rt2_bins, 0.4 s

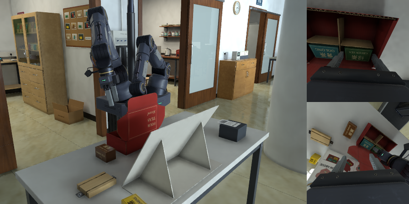R 335 -440 264, 17 13 -98, -60 80 0, 72. L 340 -248 70, 24 0 -97, -1 100 0, 88. Base. Camera 1168 -1071 538, -66 71 -26, 73 68 1

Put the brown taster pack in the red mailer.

0 126 98 53 130 129 245 5 127 128 191 128 128 128 51 128 128 128
